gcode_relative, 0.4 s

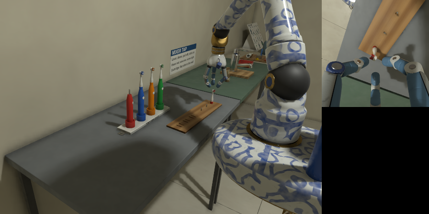R 375 -339 910, 0 0 -100, 100 -9 0, 29, tips 0 -22 146, 20 11 146, -19 11 146. Base. Camera 40 739 1274, 46 -79 -41, -86 -51 4

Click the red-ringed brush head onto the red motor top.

G91 G1 X-2.3 Y1.1 Z-38.4 A0.0 B0.0 C0.0 S29.1
